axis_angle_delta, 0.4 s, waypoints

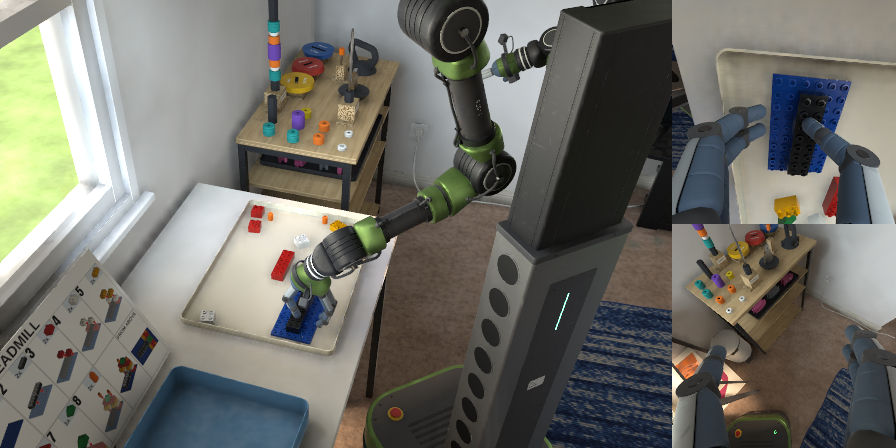R 512 -273 327, 72 1 -69, 1 -100 0, 126, tips 0 -75 146, 12 74 147, -12 74 147. L 132 437 47, 0 1 -100, 66 75 1, 39, tips 0 29 146, 12 -28 147, -12 -27 147. Base. Camera -812 876 1166, 69 -36 -63, -44 -90 4

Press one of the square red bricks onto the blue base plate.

right position: 0.0 0.0 0.0
left position: 0.0 0.0 1.1; rotation: -0.68 0.73 0.04 0.7; gripper: 4.0; thumb: 0.0 0.1 0.1; index: 0.0 0.0 0.0; middle: 0.0 0.0 0.0
base: 0.0 0.0 0.0
